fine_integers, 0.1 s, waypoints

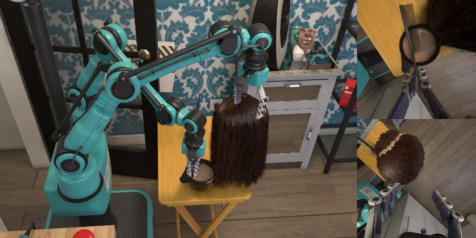R 640 -161 452, 0 0 -100, 56 -83 0, 87. L 463 -150 134, 0 0 -100, 97 -26 0, 5. Camera 347 -1097 1209, 5 76 -65, 100 -7 0
63980,-16134,45190,30003,9213,28,8722,46252,-14955,13390,-24891,-19134,11,451

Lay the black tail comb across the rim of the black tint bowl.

63993,-16163,45176,30039,9269,56,8645,46256,-14905,11499,-24976,-19040,-41,21
